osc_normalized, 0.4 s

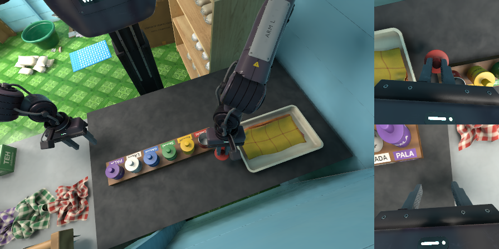R 292 -312 112, 20 -3 -98, -14 -99 0, 60. L 537 150 108, 19 -7 -98, -36 -93 0, 17. Base. Camera 654 14 693, -41 10 -91, 40 91 -8

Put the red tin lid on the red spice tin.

[0.000, 0.000, 0.000, 0.000, 0.000, 0.000, -0.08, -0.262, -0.098, 0.079, 0.004, 0.002, -0.031, 0.82, 0.000, 0.000, 0.000]
